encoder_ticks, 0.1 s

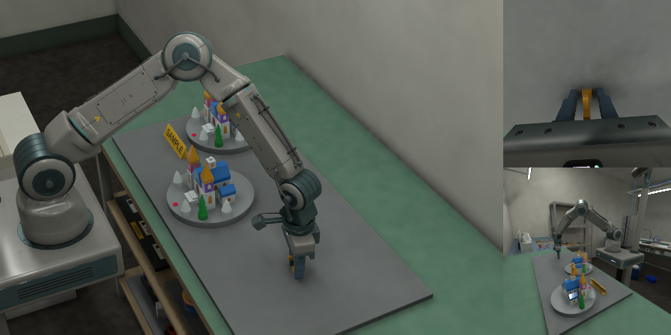R joints 4 53 -39 98 45 46 -51, 526 -266 849, 0 0 -100, 24 97 0, 33. Torso joints 542. Base. Camera -89 -1307 2052, 35 71 -61, 90 -44 0
2096,2651,1609,3165,2565,2566,1467,33,542,0,0,2048

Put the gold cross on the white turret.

2096,2651,1609,3165,2565,2566,1467,0,542,0,0,2048
